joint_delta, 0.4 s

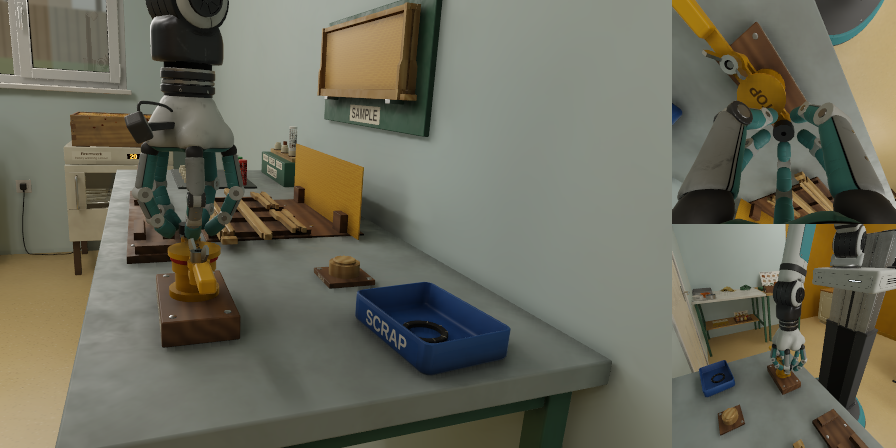R joints -18 46 114 0 20 -68, 494 146 101, 0 0 -100, 7 100 0, 35, tips 0 -26 147, 25 -8 147, 15 21 147, -15 21 146, -24 -8 147. Torso joints 888. Base. Camera 371 -467 257, 45 86 -24, 89 -45 6

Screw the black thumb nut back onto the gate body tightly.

R499500499495502013501t500501500i500500500m500500500r500501500l499500500 B500500500
